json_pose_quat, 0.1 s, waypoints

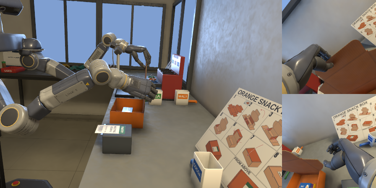R 724 -134 1005, 23 84 -50, 96 -26 0, 32, tips 15 22 124, 21 69 125, 4 70 125, -12 71 122, -28 73 109. L 726 131 1080, 52 0 -86, -85 11 -51, 4, tips 15 -35 125, 22 -56 127, 4 -53 126, -12 -56 122, -27 -56 109. Base. Camera 698 -955 1204, 1 97 -25, 100 1 6
{"right": {"position": [0.724, -0.134, 1.005], "rotation": [0.304, -0.689, -0.525, -0.397], "gripper": 0.032, "thumb": [0.015, 0.022, 0.124], "index": [0.021, 0.069, 0.125], "middle": [0.004, 0.070, 0.125], "ring": [-0.012, 0.071, 0.122], "little": [-0.028, 0.073, 0.109]}, "left": {"position": [0.726, 0.131, 1.080], "rotation": [0.200, -0.642, 0.718, -0.180], "gripper": 0.004, "thumb": [0.015, -0.035, 0.125], "index": [0.022, -0.056, 0.127], "middle": [0.004, -0.053, 0.126], "ring": [-0.012, -0.056, 0.122], "little": [-0.027, -0.056, 0.109]}, "base": [0.000, 0.000, 0.000]}

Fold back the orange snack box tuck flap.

{"right": {"position": [0.725, -0.134, 1.005], "gripper": 0.030, "thumb": [0.016, 0.026, 0.124], "index": [0.021, 0.068, 0.125], "middle": [0.004, 0.069, 0.125]}, "left": {"position": [0.725, 0.131, 1.076], "rotation": [0.213, -0.639, 0.714, -0.195], "gripper": 0.000, "thumb": [0.015, -0.039, 0.124], "index": [0.021, -0.050, 0.125], "ring": [-0.012, -0.051, 0.121], "little": [-0.027, -0.051, 0.109]}}
